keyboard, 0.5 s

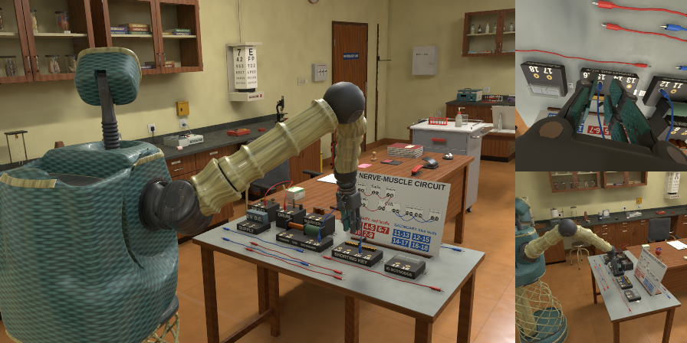R 341 645 1662, 14 98 13, -63 -1 77, 22. Base. Camera 817, -1 24 97, 100 4 0

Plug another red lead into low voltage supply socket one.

> a64 r10 w37 k3 e19 j7
